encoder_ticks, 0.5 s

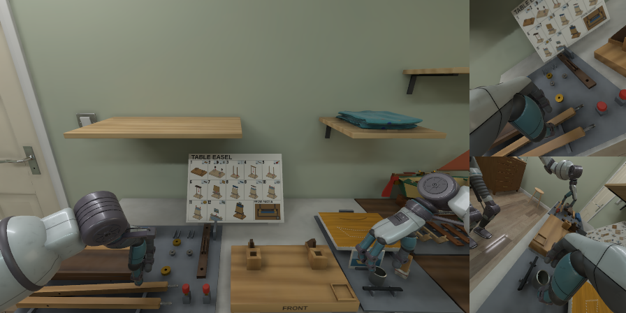R joints 90 61 -57 79 111 -85 -78, 728 -432 882, 0 0 -100, -1 100 0, 58, tips 21 19 153, 33 97 155, 9 97 154. L joints 86 58 -58 117 52 -84 55, 694 256 885, -15 0 -99, -99 -4 15, 26, tips 21 -35 154, 30 -81 155, 6 -81 155. Torso joints 397. Base. Head 0 20. Camera 241 0 1389, 94 0 -34, 0 -100 0
3074,2742,1403,2945,3313,1078,1163,58,21,19,153,33,97,155,9,97,154,3024,2705,1392,3382,2637,1094,2671,26,21,-35,154,30,-81,155,6,-81,155,397,0,0,2048,2048,2276

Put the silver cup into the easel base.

3058,2732,1383,2926,3311,1106,1136,58,22,18,153,33,98,155,9,98,154,3024,2705,1392,3381,2638,1095,2670,26,21,-35,154,30,-81,155,6,-81,155,397,0,0,2048,2047,2277
